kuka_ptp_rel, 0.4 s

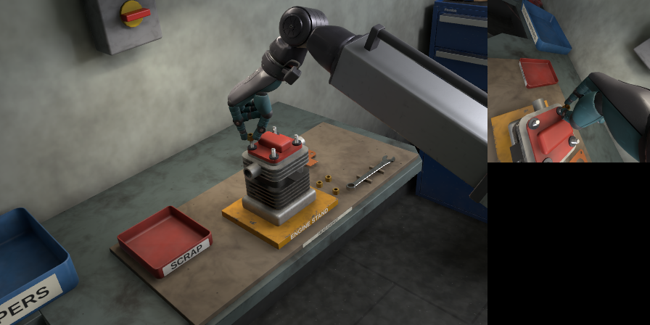R joints -14 112 259 21 -81 -34, 775 260 210, 0 -1 -100, 64 77 0, 0, tips 15 39 121, 16 62 122, 7 33 77, -8 29 70, -16 30 60. Torso joints 494. Base. Camera 30 644 658, 77 -37 -52, -49 -86 -11

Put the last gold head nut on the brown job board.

PTP_REL {A1 -0.03, A2 1.05, A3 5.5, A4 -0.07, A5 -0.97, A6 0.40}
GRIP(0.5)
SET_middle({middle_x 0.0, middle_y -0.7, middle_z -3.5})
SET_ring({ring_x 0.2, ring_y 0.1, ring_z -3.1})
SET_little({little_x -0.5, little_y -0.4, little_z -2.6})
